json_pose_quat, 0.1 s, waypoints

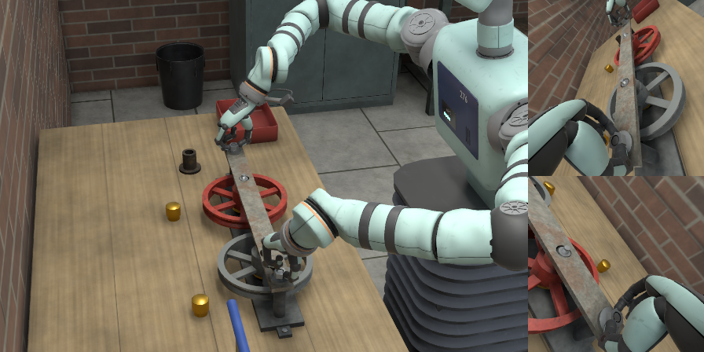R 516 -220 100, 0 0 -100, 97 25 0, 6, tips 15 26 90, 15 54 92, 6 37 55. L 516 224 100, 0 1 -100, -54 84 1, 6, tips 14 -26 90, 15 -54 92, 6 -36 55. Base. Camera 767 1246 970, -18 -83 -53, -98 21 0
{"right": {"position": [0.516, -0.220, 0.100], "rotation": [0.001, -0.614, -0.789, 0.001], "gripper": 0.006, "thumb": [0.015, 0.026, 0.090], "index": [0.015, 0.054, 0.092], "middle": [0.006, 0.037, 0.055]}, "left": {"position": [0.516, 0.224, 0.100], "rotation": [0.000, -0.282, 0.959, 0.005], "gripper": 0.006, "thumb": [0.014, -0.026, 0.090], "index": [0.015, -0.054, 0.092], "middle": [0.006, -0.036, 0.055]}, "base": [0.000, 0.000, 0.000]}

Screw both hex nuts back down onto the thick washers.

{"right": {"position": [0.514, -0.220, 0.099], "rotation": [0.002, -0.784, -0.620, 0.001], "gripper": 0.000, "thumb": [0.015, 0.031, 0.088], "index": [0.017, 0.044, 0.088], "middle": [0.006, 0.037, 0.054]}, "left": {"position": [0.515, 0.225, 0.099], "rotation": [-0.001, -0.050, 0.999, 0.001], "gripper": 0.000, "thumb": [0.015, -0.033, 0.086], "index": [0.017, -0.044, 0.087], "middle": [0.006, -0.037, 0.053]}}
